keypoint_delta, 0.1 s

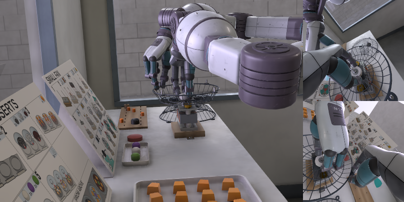R 13 230 1421, 1 100 0, -70 1 -72, 4, tips 22 40 153, 24 72 155, 9 55 79. L 95 247 1337, -1 100 0, 23 0 -97, 32, tips 31 -30 153, 34 -85 156, 7 -78 153. Base. Camera 386, -1 20 98, 100 5 0

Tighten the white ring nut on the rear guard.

R501500500496500496502500503t501513497i502489497m500500500 L504500501498500516508500485t493490498i499509498m501501499 B500500500
